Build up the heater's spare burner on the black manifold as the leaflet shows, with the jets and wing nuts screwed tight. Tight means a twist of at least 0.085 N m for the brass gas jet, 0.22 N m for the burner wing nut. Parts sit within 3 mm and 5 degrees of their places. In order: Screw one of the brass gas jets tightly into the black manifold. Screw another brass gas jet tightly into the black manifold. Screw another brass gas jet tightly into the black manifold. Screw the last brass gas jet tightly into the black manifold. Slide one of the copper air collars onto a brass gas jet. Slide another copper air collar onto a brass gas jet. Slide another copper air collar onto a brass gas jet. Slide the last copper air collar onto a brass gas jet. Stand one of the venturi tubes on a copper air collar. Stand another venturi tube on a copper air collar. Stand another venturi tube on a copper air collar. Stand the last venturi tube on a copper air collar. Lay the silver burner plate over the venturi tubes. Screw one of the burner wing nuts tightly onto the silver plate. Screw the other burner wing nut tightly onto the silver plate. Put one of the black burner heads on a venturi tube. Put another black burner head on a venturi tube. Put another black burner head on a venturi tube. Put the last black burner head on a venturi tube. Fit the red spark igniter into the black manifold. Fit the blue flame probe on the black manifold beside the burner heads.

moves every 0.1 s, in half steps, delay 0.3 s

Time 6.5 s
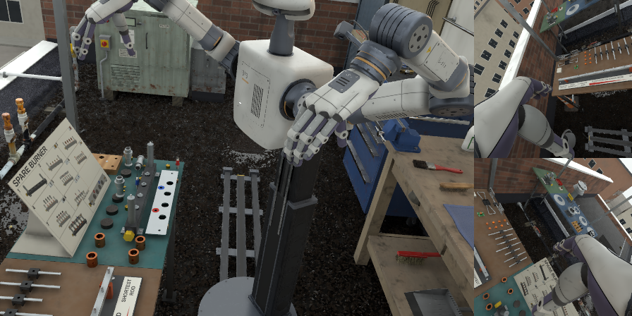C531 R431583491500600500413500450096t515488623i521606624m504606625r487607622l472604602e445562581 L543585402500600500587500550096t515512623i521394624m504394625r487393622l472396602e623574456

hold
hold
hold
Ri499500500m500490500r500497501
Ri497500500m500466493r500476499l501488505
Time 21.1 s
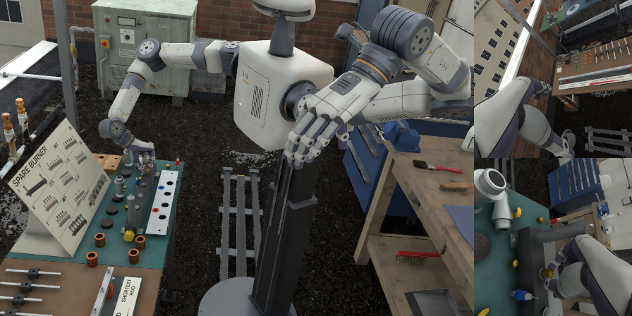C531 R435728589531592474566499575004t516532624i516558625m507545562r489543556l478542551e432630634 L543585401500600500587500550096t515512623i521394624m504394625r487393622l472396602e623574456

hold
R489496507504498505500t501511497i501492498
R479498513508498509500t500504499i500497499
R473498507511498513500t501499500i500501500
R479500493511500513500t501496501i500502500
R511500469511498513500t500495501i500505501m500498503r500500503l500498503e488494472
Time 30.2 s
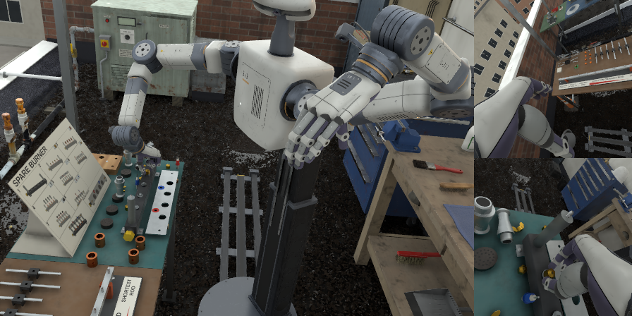C531 R435729589500600500563500578005t515532625i515561626m506544575r490540566l478539560e430629628 L543585402500600500587500550096t515512623i521394624m504394625r487393622l472396602e623574456

R500500500500508500500t502519493i503482492m500500497l501500497
R500500500500520500500t502519493i503482493m500500497r500500497
R500500500500530500500t501519493m500500497r500500497l501500497e502496508
R500498500500532500500m500500497r500500497
R500498500500534500500m500500497r500500497l500500498
R500500500500534500500t504519494m500500497r500500497l500500498
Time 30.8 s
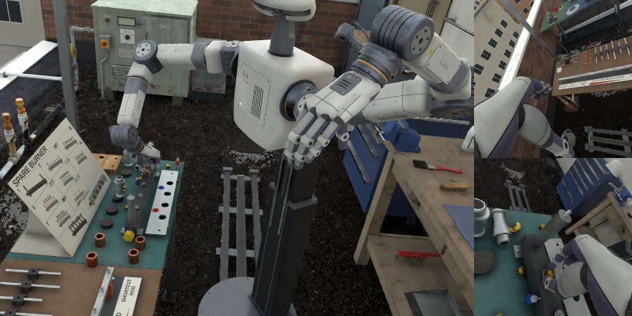C531 R435729589500600500570500571003t515534624i517559625m506544570r490540562l479539557e430630628 L543585402500600500587500550096t515512623i521394624m504394625r487393622l472396602e623574456

R500498500500534500500
R500498500500532500500m500500497r499501498l500501498
R500500500500534500500
R501500498500534500500t508519493m500500497
R501500498498528499500
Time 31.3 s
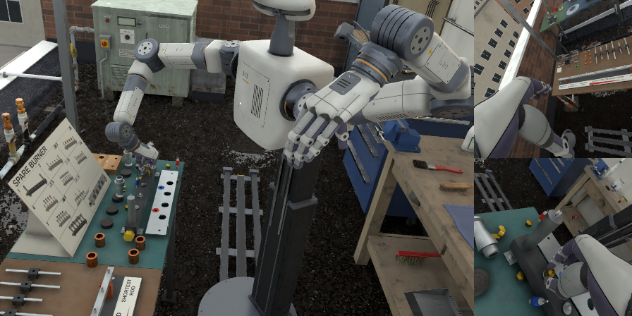C531 R435729589500600501588500547003t512534624i517559625m506544566r491540558l479539553e431629632 L543585402500600500587500550096t515512623i521394624m504394625r487393622l472396602e623574456

R501498498498520499500t510519493m500501499r500502499l500501499
R501498498500514500500
R501500498499512502500
R501500498499512502500t512519493r500501499
R501500498500496500500
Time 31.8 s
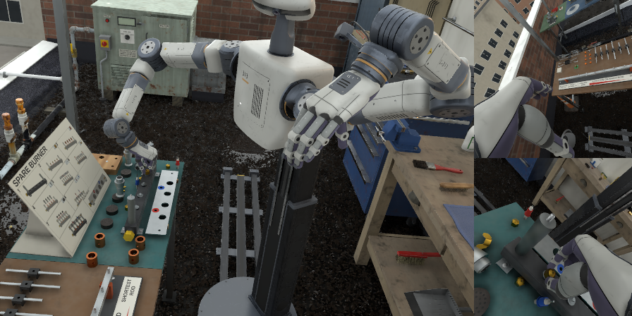C531 R435729589501600500597499524003t511534624i518559625m506545563r490542557l478541552e433630636 L543585402500600500587500550096t515512623i521394624m504394625r487393622l472396602e623574456

R500500500501492498500
hold
R500500500
Rt512520493l500501500
R500498500500498500500t508512496i500489496
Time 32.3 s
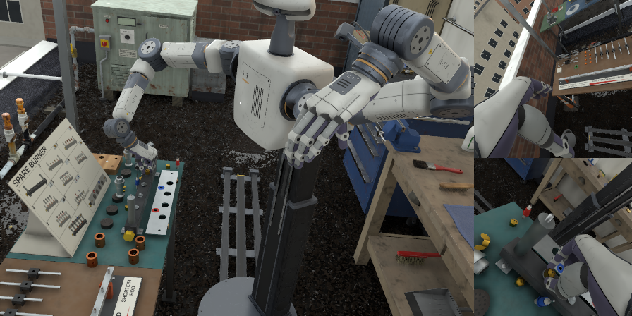C531 R435729589501600500597499523003t512534624i518559625m506545563r490543556l478541551e433630637 L543585402500600500587500550096t515512623i521394624m504394625r487393622l472396602e623574456

R500498500500494500500t501502500i500498500l500499500
R500496500500492500500t500498500i500502500l500499500
R500494500t500497500i500504500
R500490500500500500500t501494500i500506500m500499502r500499502l501500501
R500482500500506500500t502494500i499506500m500499505l501498503
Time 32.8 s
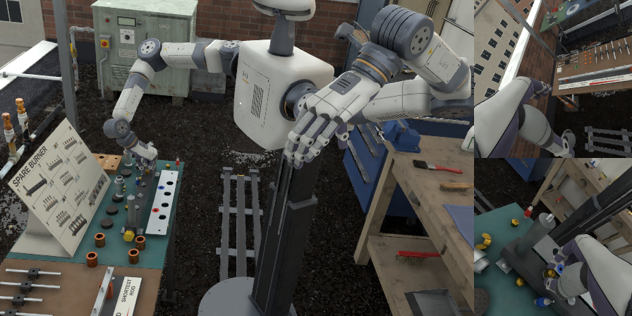C531 R435729589501600501597499526005t512533624i517560625m506545563r490543556l478541551e433630636 L543585402500600500587500550096t515512623i521394624m504394625r487393622l472396602e623574456

R500468500500510500500t502496500i498504500m500498507r500498506l501498505
R500452500t502499500i498501500m500499507r500499504
R500444500m500500506
R500450500r500500502l500500502
R500466500
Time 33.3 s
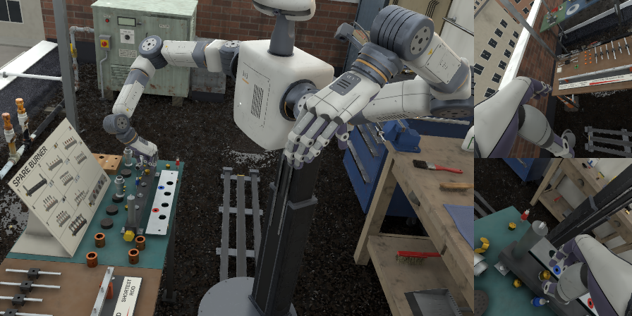C531 R435723589500600501597499523014t514526624i516567625m506543569r490541560l478539555e434628638 L543585402500600500587500550096t515512623i521394624m504394625r487393622l472396602e623574456

R500484500m500500501r500500502
Rm500500501r500500502l501500502
Rr500500502
Rr500500502
R500502500500502500500t501501500i500498500r500499502l500500501
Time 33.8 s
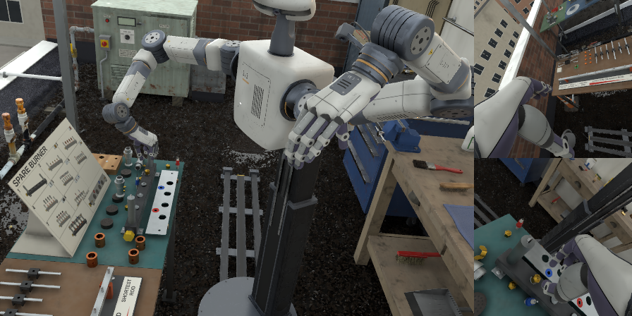C531 R435714589500600500597500523014t514526624i515567625m506543574r490541563l478539558e435624642 L543585402500600500587500550096t515512623i521394624m504394625r487393622l472396602e623574456

R499502502502510501500t501507499i501492498m500500499r500499500l500500499
R496502502504520500500t501502500i500498500m500501500r500500501l500500501
R494504503505530499500t501508498i501493498m500500499r500500499l500501499
R494506503505536499500t500498501i499503501m500500501r500500501l500500501
R494506503507538500500
R494506503507536500500t499496501
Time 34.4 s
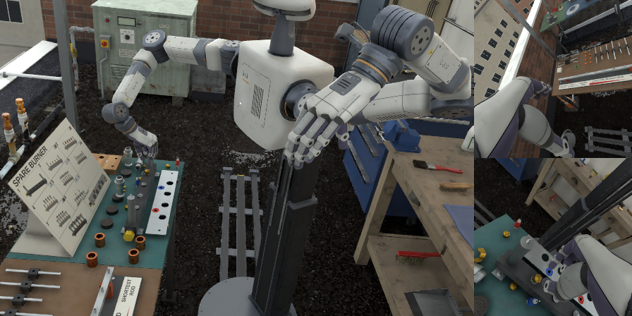C531 R434714589500600502599499516008t515530624i516562625m506544573r490540565l479539559e436624643 L543585402500600500587500550096t515512623i521394624m504394625r487393622l472396602e623574456

R494506503505538499500
R494506503505538499500e506496510
R492506502506538497500
R492506502506536497500
R493506505505538496500
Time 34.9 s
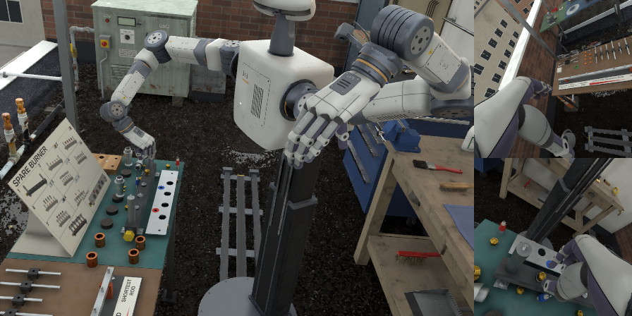C531 R433716590503600507598498482011t515529624i515565626m506544574r490540566l478539560e438624646 L543585402500600500587500550096t515512623i521394624m504394625r487393622l472396602e623574456

R493504505505538496500
R493504505505538496500
R494504503505536496500
R494504503505538496500
R494504503503538495500
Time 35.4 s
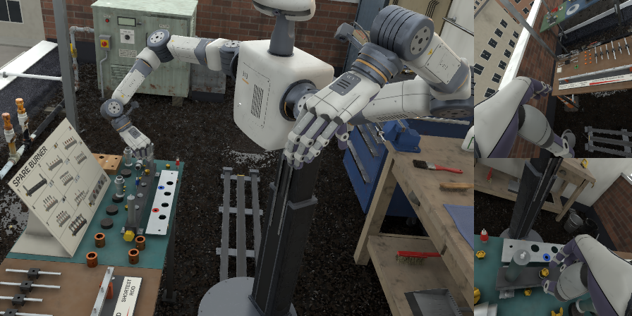C531 R431717591510599511586497450011t515529624i515565626m506544574r490540566l478539560e440624649 L543585402500600500587500550096t515512623i521394624m504394625r487393622l472396602e623574456

R493506505503536495500
R492508507503536495500
R492508507504538493500
R493510508502538492500
R492510507501538494500
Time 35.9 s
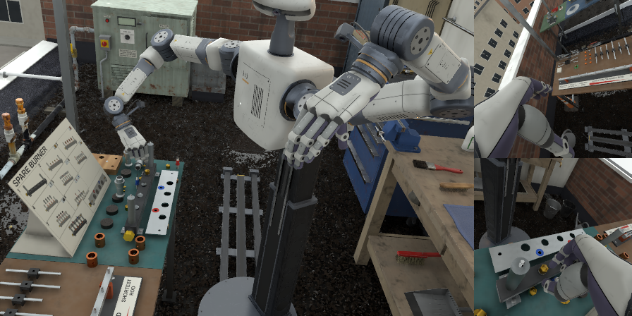C531 R430718592518598510564496424011t515529624i515565626m506544574r490540566l478539560e443624654 L543585402500600500587500550096t515512623i521394624m504394625r487393622l472396602e623574456

R492512507501536494500
R491512508501536494500
R492512507500534496500
R493510505500526496500
R497508505499518497500
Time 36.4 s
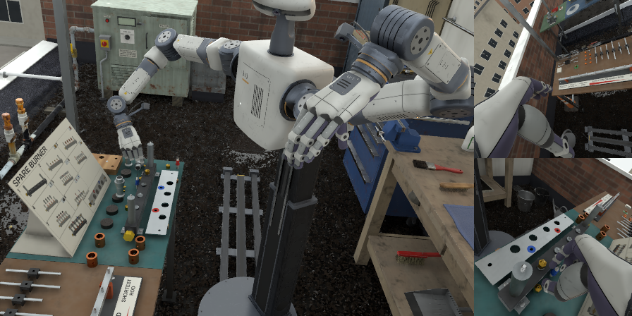C531 R428721594527596505535495406011t515529624i515565626m506544574r490540566l478539560e446625657 L543585402500600500587500550096t515512623i521394624m504394625r487393622l472396602e623574456

R498504503
hold
R501500498500500500500
hold
R500500500501502498500t500499500i500501500
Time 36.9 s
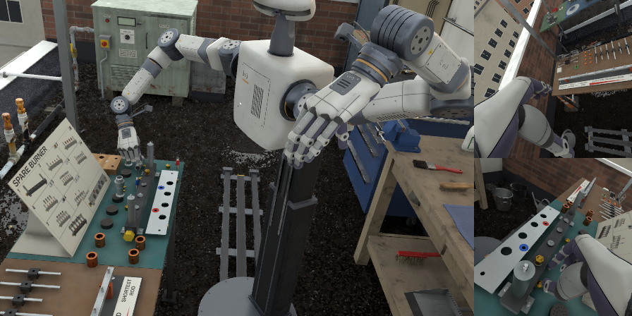C531 R426723595530595499514494401011t515529624i515565626m506544574r490540566l478539560e449625660 L543585402500600500587500550096t515512623i521394624m504394625r487393622l472396602e623574456

R500500500503504495500
R502500501507508492500
R503500499509512489500
R503500499507514488500
R500500500506512490500
R500500500504508493500
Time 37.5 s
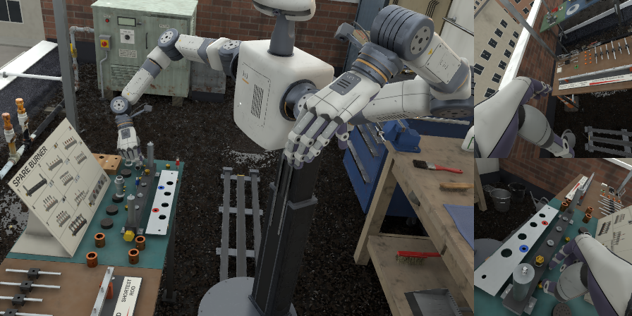C531 R427723595534594500510497401012t515528624i515566626m506544574r490540566l478539560e448625659 L543585402500600500587500550096t515512623i521394624m504394625r487393622l472396602e623574456

R498500499502504497500
hold
hold
R501522503
R501546503e484518479
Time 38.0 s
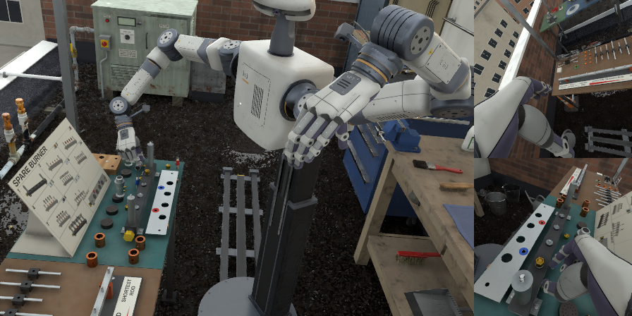C531 R427723595541591501502500400012t515528624i515566626m506544574r490540566l478539560e448625659 L543585402500600500587500550096t515512623i521394624m504394625r487393622l472396602e623574456

R500562500e480526470
R498564499
R500556500
R501544503
R500530500
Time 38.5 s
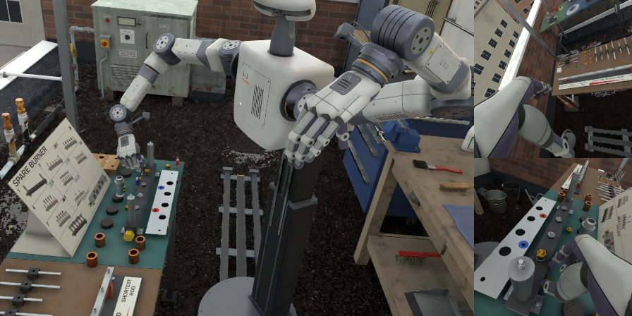C531 R427733595541591501502500400012t515528624i515566626m506544574r490540566l478539560e445629655 L543585402500600500587500550096t515512623i521394624m504394625r487393622l472396602e623574456

R500522500
hold
R499504502
hold
hold
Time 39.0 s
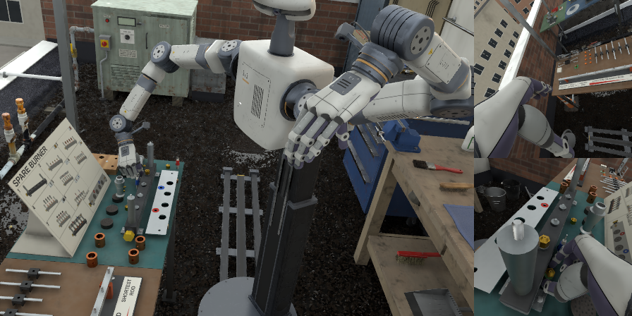C531 R427742595541591501502500400012t515528624i515566626m506544574r490540566l478539560e443636650 L543585402500600500587500550096t515512623i521394624m504394625r487393622l472396602e623574456

Rt500505500i500495500
hold
Ri500494500
Rt500500499i500498500
Rt500505499i501493498m500500499r500500499l500500499
Rt501511497i502489496m500500497r500500497l501500497
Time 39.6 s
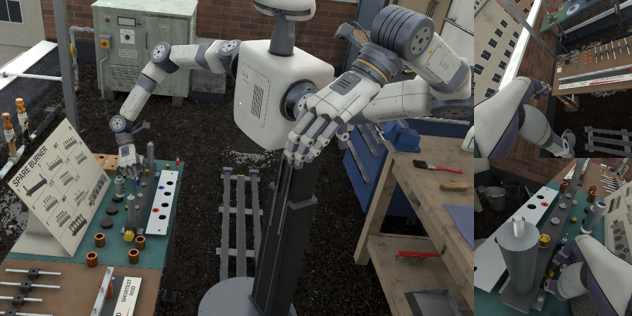C531 R427742595541591501502500400007t515531624i515562626m506544574r490540566l478539560e443636650 L543585402500600500587500550096t515512623i521394624m504394625r487393622l472396602e623574456

R500496500t501515496i502487495
R500474500m500500497r500500497l501501497
R501448498t501515496i502488496m500500497r500500497l501501497
R501420494500496500500m500500497r500500497
R503404488500488500500m500500497r500500497l500500498
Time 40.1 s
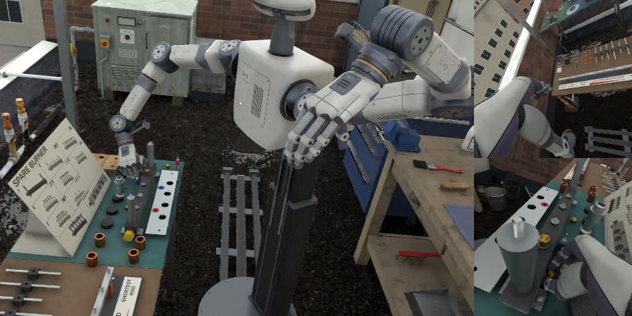C531 R427741595541591501502500400004t515532624i516559625m506544572r490540564l479539557e443636650 L543585402500600500587500550096t515512623i521394624m504394625r487393622l472396602e623574456

R508418474500476500500t501513496m500500497r500500497l500500498
R511442460501468498500
R515470449501462498500m500500497r499501498l500501498
R517488445501460498500
R522502446501460498500m500500497r500501498
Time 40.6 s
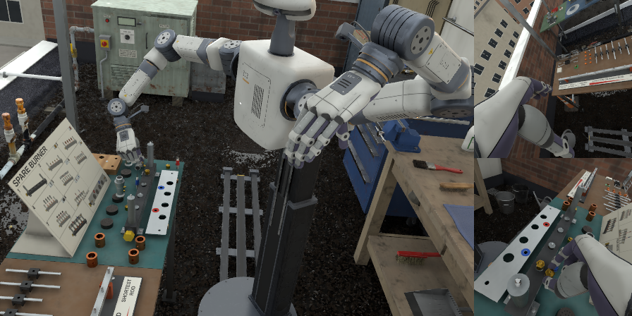C531 R428721592540592506514500401004t515533624i516560625m507544567r491540559l479540553e445626656 L543585402500600500587500550096t515512623i521394624m504394625r487393622l472396602e623574456

R523508448500462500500e461506439
R521514452498462499500m500501498r500501499l500501499e465512436
R515518453500464500500
R509522461500472500500
R502518469500478500500r499502499
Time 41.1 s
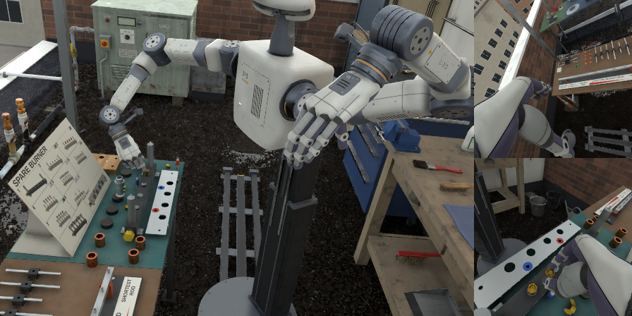C531 R433720579536591520547501412004t515533624i516560625m507544564r490541557l479541552e437627644 L543585402500600500587500550096t515512623i521394624m504394625r487393622l472396602e623574456

R500512484500488500500
R501504494
hold
hold
R500502500
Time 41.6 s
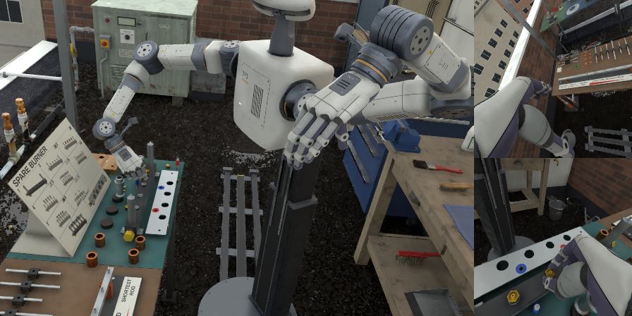C531 R434724571531591527564501423004t515533624i516560625m507545563r490543556l478542551e431631630 L543585401500600500587500550096t515512623i521394624m504394625r487393622l472396602e623574456

R501508498
R501512498
R501514498
R500512500
R500508500
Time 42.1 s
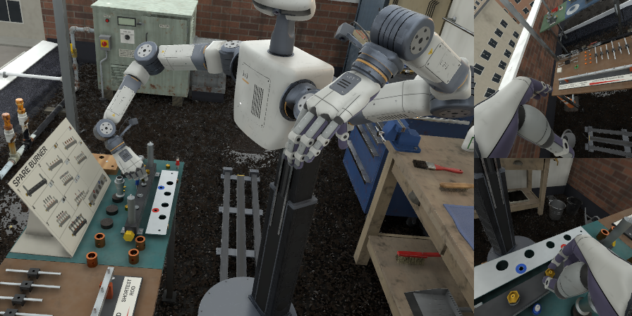C531 R435725571531591526564501423004t515533624i516560625m507545563r489543556l478542551e431631630 L543585402500600500587500550096t515512623i521394624m504394625r487393622l472396602e623574456

R500506500
R500506500
hold
R499502502500502500500
R499502502500516500500
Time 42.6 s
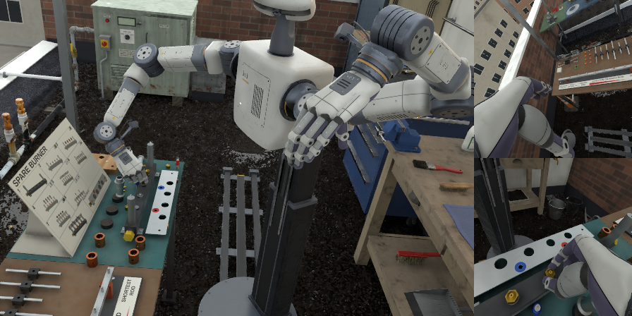C531 R435728571531591526564501423004t515533624i516560625m507545563r489543556l478542551e431633629 L543585402500600500587500550096t515512623i521394624m504394625r487393622l472396602e623574456

R498502503500530500500
R498502503500538500500
R498502503500540500500
R500502504500540500500
R500502504500540500500
R500502504500540500500
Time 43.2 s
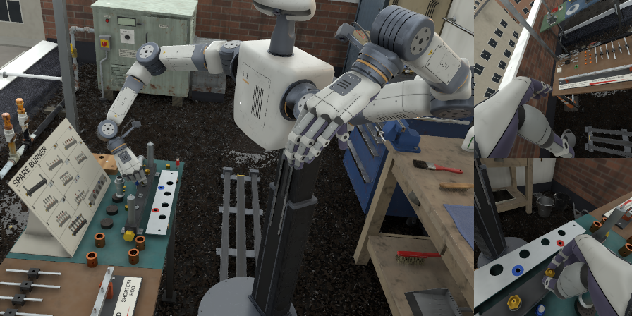C531 R435728571535591521549501413004t516533624i516560625m507545563r489543556l478542551e433633634 L543585402500600500587500550096t515512623i521394624m504394625r487393622l472396602e623574456

R500502504500540500500
R500502504500540500500
R500502504500538500500
R498502503500524500500
R499500502
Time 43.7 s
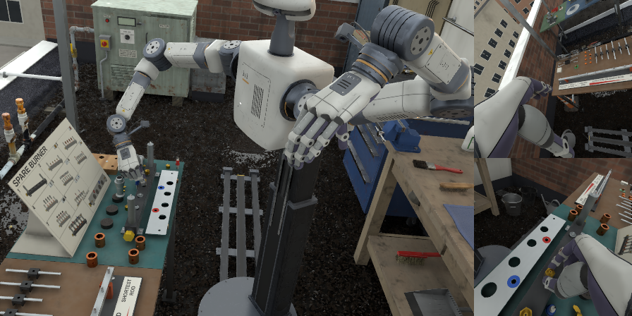C531 R435728571541591507516501401004t515533624i516560625m507545563r489543556l478542551e438631644 L543585401500600500587500550096t515512623i521394624m504394625r487393622l472396602e623574456

R499498502
R499494502
hold
hold
R500496500
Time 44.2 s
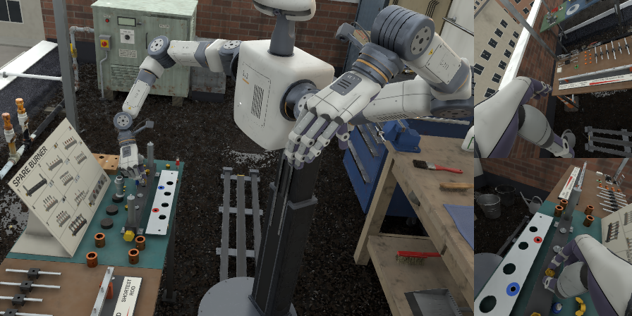C531 R435728571541591500498501400004t515533624i516560625m507545563r489543556l478542551e440630649 L543585401500600500587500550096t515512623i521394624m504394625r487393622l472396602e623574456

hold
R502496501t501509497i502489497
R511498502499494502500t500503499i500496499
R521500503500486504500t500499500i500501500
R525502512499482506500t501497500i500502500
R513502521499482506500
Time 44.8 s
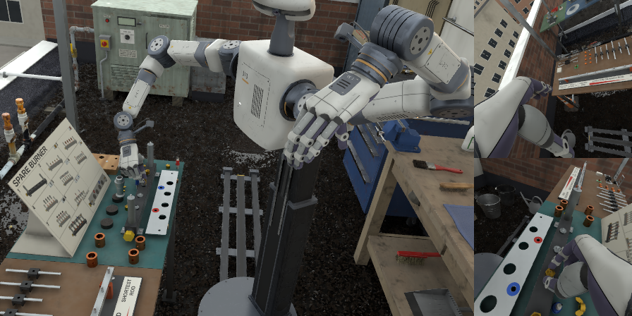C531 R435727571541591500498501400004t515534624i516561626m507545563r489543556l478542551e440630649 L543585401500600500587500550096t515512623i521394624m504394625r487393622l472396602e623574456

R472500512500482504500m500499503r500498502l500499502
R442500492500482504500m500500504r500499504l500499503
R450500467499482506500m500500506r500499503
R478500458500482507500i499493498m500499505e474498457
R535502476500482504500m500500502r500500502l500500502
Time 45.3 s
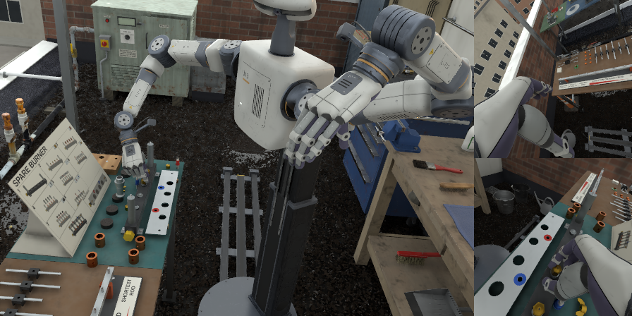C531 R436727574537593506515500401010t515531624i516566627m507544564r490542557l478541552e440630649 L544585402500600500587500550096t515512623i521394624m504394625r487393622l472396602e623574456

R563500506499482506500m499500502
R549498535497482505500m499500502r500500502l501498503
R515498543498482503500t506505500r500500502l501498503
R462498518498484503500m500500502r500500502l501499503
R437502482498482503500m500500502r500500502
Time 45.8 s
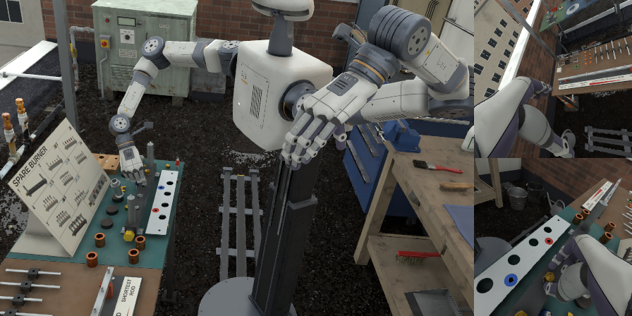C531 R438728570530595510531501405012t512526624i515563625m506544570r490542561l478541555e437629643 L542585401500600500587500550096t515512623i521394624m504394625r487393622l472396602e623574456

R458502457497482505500t500499500m500500502r500500502
R491500456498484508500m500500502l500500501
R542502487500482504500
R562500524498482503500r500499501
R539498545497482505500t501501500
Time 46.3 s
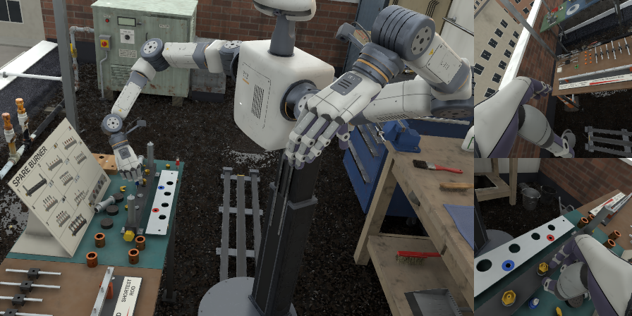C531 R431727569524596512545500411008t515530624i515564625m506544573r490541564l479539559e435631640 L543585401500600500587500550096t515512623i521394624m504394625r487393622l472396602e623574456

R498498543495482504500t505506500r500499501
R457500507497482505500t501503500
R445502466498482503500t500501500
R471502446498482503500
R503500455497484505500
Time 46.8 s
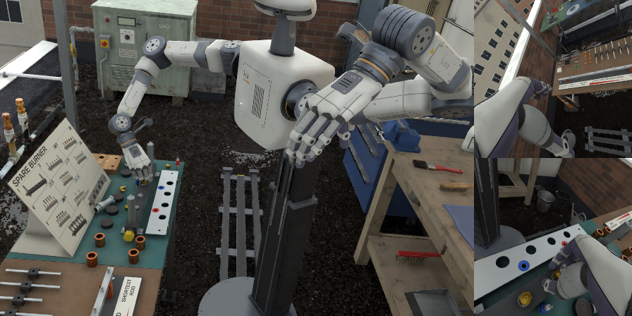C531 R436727575518598513559500420008t515530624i515563625m506544574r490540565l478539559e436629643 L544585402500600500587500550096t515512623i521394624m504394625r487393622l472396602e623574456

R544500500495482504500e500490504
R553498540495482504500
R524498555496484502500
R489500542496484502500t507505499
R459500495496482502500t502502499
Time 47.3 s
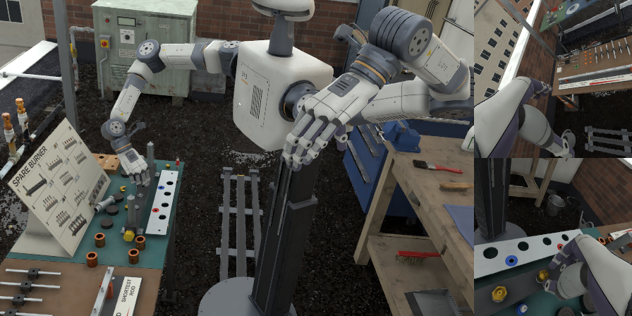C531 R436728569512598513572501431011t510528625i515563625m506544574r490540566l478539559e433631635 L542586401500600500587500550096t515512623i521394624m504394625r487393622l472396602e623574456

R455502454496482502500
R486502444496482502500t499500500
R514498460495482504500
R542500511496482502500
R540500551495484504500
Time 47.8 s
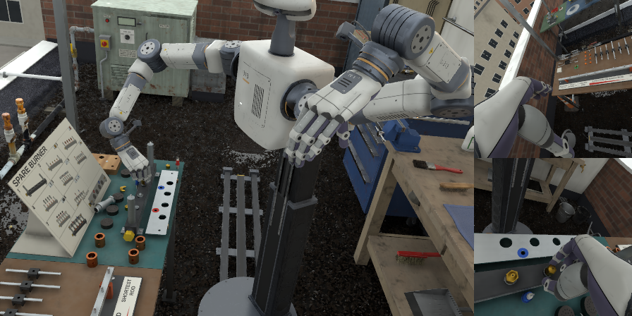C531 R432728570507599511582500443010t516531624i515567626m506544574r490540566l478539559e433631635 L544585402500600500587500550096t515512623i521394624m504394625r487393622l472396602e623574456

R510500559495482501500
R478502538496482500500t507505500
R460500486495482501500t503502500
R468500443496482502500t501501500
R501500443496482502500
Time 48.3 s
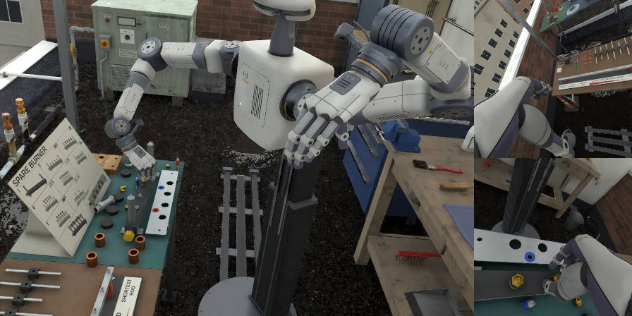C531 R437728575503600508591500457009t514529624i515563625m506544574r490540566l478539559e433630637 L543585402500600500587500550096t515512623i521394624m504394625r487393622l472396602e623574456

R524498466495484504500t499500500
R540502523495482501500
R527500562495482501500e515486543
R493500561496482500500e509486528
R469502530496484500500t507506499
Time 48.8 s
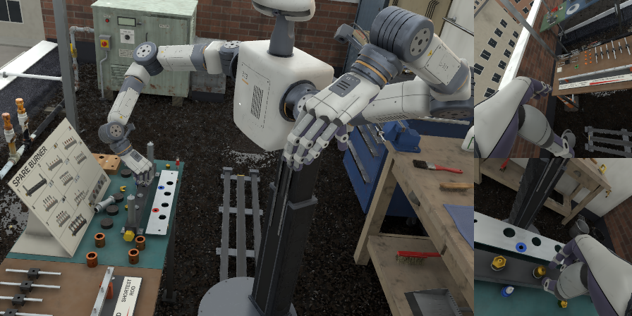C531 R436728566501600504596500473008t515530624i515563625m506544574r490540566l478539559e431632629 L543586401500600500587500550096t515512623i521394624m504394625r487393622l472396602e623574456

R464500475497490501500t503503499
R481500436t501501500
R511500444t499500500
R529498473
R535502527
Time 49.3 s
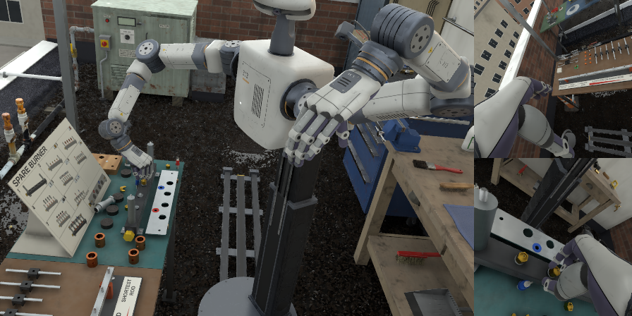C531 R433728573500600501599500485009t516531624i516566626m506544574r490540566l478539559e431630632 L543585402500600500587500550096t515512623i521394624m504394625r487393622l472396602e623574456

R520500562
R489500559
R470502529t508506500
R465500473t503503500
R481500436t501501500
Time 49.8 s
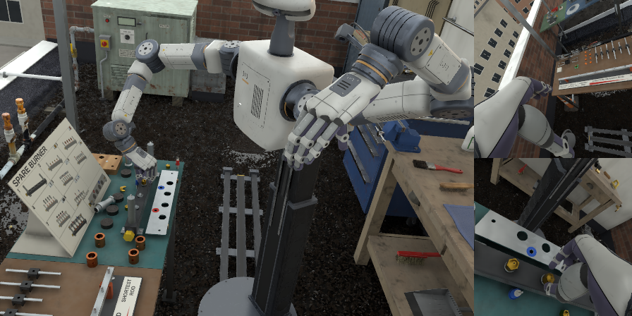C531 R437728574499600500599501485013t511526625i515563625m506544574r490540566l478539559e432630633 L543585401500600500587500550096t515512623i521394624m504394625r487393622l472396602e623574456

R511500444
R529498470t499499500
R535502527
R519500564
R489500559t502501500e511486534
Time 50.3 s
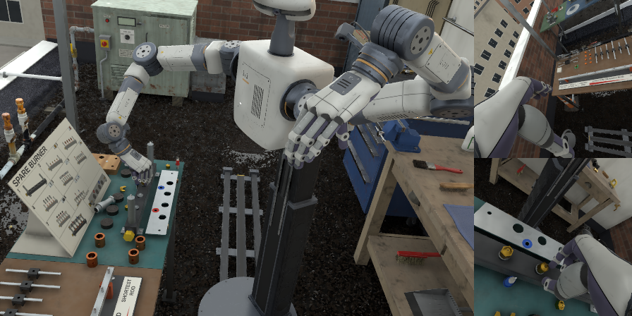C531 R434728567500600500599500485008t516531624i515564625m506544574r490540566l478539559e430632628 L543585401500600500587500550096t515512623i521394624m504394625r487393622l472396602e623574456

R470502529t507506499
R463500472
R481500436t501501500
R512500442
R529498470t499499500
